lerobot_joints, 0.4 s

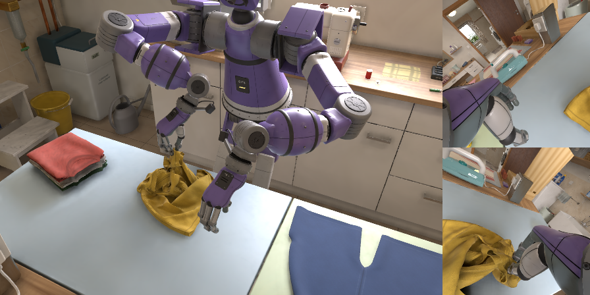R joints 124 22 -119 130 -117 93 -35, 395 -78 124, 0 0 -100, 82 -58 0, 0, tips 18 36 125, 21 53 126, 5 50 125, -12 47 122. L joints 89 47 -70 94 56 -64 35, 592 180 143, 0 0 -100, -97 24 0, 50, tips 15 -14 124, 21 -80 125, 4 -79 126, -12 -80 121. Torso joints 480. Base. Camera 1155 479 850, -71 -36 -61, -45 89 0
{"right_j1.pos": 124.2, "right_j2.pos": 21.8, "right_j3.pos": -119.3, "right_j4.pos": 129.5, "right_j5.pos": -117.2, "right_j6.pos": 93.1, "right_j7.pos": -34.6, "right_grip.pos": 0, "right_thumb_x.pos": 18.1, "right_thumb_y.pos": 36.2, "right_thumb_z.pos": 125.0, "right_index_x.pos": 20.7, "right_index_y.pos": 53.0, "right_index_z.pos": 126.4, "right_middle_x.pos": 5.3, "right_middle_y.pos": 50.2, "right_middle_z.pos": 125.1, "right_ring_x.pos": -12.4, "right_ring_y.pos": 46.8, "right_ring_z.pos": 121.6, "left_j1.pos": 89.3, "left_j2.pos": 46.7, "left_j3.pos": -70.1, "left_j4.pos": 94.4, "left_j5.pos": 56.3, "left_j6.pos": -64.1, "left_j7.pos": 34.7, "left_grip.pos": 52, "left_thumb_x.pos": 15.1, "left_thumb_y.pos": -14.0, "left_thumb_z.pos": 124.1, "left_index_x.pos": 21.3, "left_index_y.pos": -79.7, "left_index_z.pos": 125.0, "left_middle_x.pos": 4.2, "left_middle_y.pos": -79.1, "left_middle_z.pos": 125.5, "left_ring_x.pos": -12.3, "left_ring_y.pos": -80.2, "left_ring_z.pos": 121.5, "t1.pos": 479.7, "forward.pos": 0.0, "left.pos": 0.0, "turn_left.pos": 0.0}

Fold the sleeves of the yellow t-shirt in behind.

{"right_j1.pos": 125.7, "right_j2.pos": 27.0, "right_j3.pos": -121.0, "right_j4.pos": 133.1, "right_j5.pos": -122.0, "right_j6.pos": 90.3, "right_j7.pos": -41.2, "right_grip.pos": 0, "right_thumb_x.pos": 20.3, "right_thumb_y.pos": 76.2, "right_thumb_z.pos": 103.6, "right_index_x.pos": 18.9, "right_index_y.pos": 28.3, "right_index_z.pos": 114.2, "right_middle_x.pos": 4.9, "right_middle_y.pos": 40.4, "right_middle_z.pos": 118.9, "right_ring_x.pos": -12.4, "right_ring_y.pos": 47.5, "right_ring_z.pos": 121.6, "left_j1.pos": 89.2, "left_j2.pos": 46.7, "left_j3.pos": -70.2, "left_j4.pos": 94.3, "left_j5.pos": 56.3, "left_j6.pos": -64.0, "left_j7.pos": 34.7, "left_grip.pos": 52, "left_thumb_x.pos": 15.0, "left_thumb_y.pos": -13.9, "left_thumb_z.pos": 124.2, "left_index_x.pos": 21.4, "left_index_y.pos": -79.8, "left_index_z.pos": 125.0, "left_middle_x.pos": 4.4, "left_middle_y.pos": -79.4, "left_middle_z.pos": 125.1, "left_ring_x.pos": -12.2, "left_ring_y.pos": -80.2, "left_ring_z.pos": 121.4, "t1.pos": 479.9, "forward.pos": 0.0, "left.pos": -0.1, "turn_left.pos": 0.0}
